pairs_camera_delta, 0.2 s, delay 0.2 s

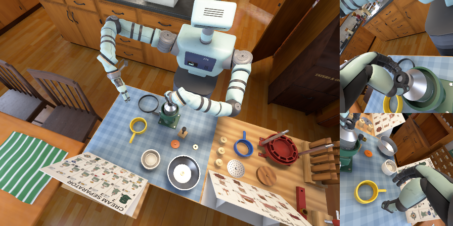R -240 -94 821, -3 47 88, 43 80 -41, 48, tips 13 9 104, 20 70 105, 5 70 105. L 3 -64 870, -2 47 88, 57 73 -37, 31, tips 14 -17 104, 20 -60 105, 6 -61 105. Base. Camera 970, 3 -47 -88

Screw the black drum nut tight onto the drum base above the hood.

R: position x=+1 y=+0 z=+0 rotation rx=+0.0 ry=-0.1 rz=+0.1 grip=-1 thumb thumb_x=+0 thumb_y=+0 thumb_z=+0 index index_x=+0 index_y=+1 index_z=+0 middle middle_x=+0 middle_y=+0 middle_z=+0 | L: position x=+1 y=+0 z=+0 rotation rx=+1.1 ry=-21.6 rz=-40.4 grip=+1 thumb thumb_x=+0 thumb_y=+0 thumb_z=+0 index index_x=+0 index_y=+0 index_z=+0 middle middle_x=+0 middle_y=-1 middle_z=+0 | base forward=+0 left=+0 turn_left=+0.0
